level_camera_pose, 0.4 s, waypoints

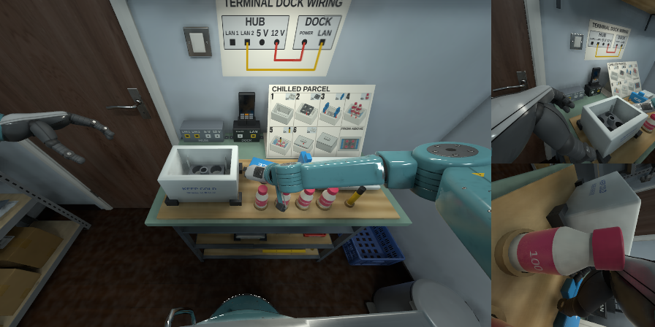R 52 495 392, 21 81 55, -93 0 36, 46, tips 15 17 124, 21 78 125, 4 77 125. L -379 269 314, 70 71 -10, -14 0 -99, 82, tips 16 2 125, 21 -95 125, 4 -95 125. Base. Head -3 47. Camera 524, 0 73 68, 100 0 0
R513624348521581555407500536046t500500500i500500500m500500500 L405567328570571490486500401082t500500500i500500500m500500500 B500500500 E500500

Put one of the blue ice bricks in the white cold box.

R513624348521581555407500536014t502521496i500486498m500490498
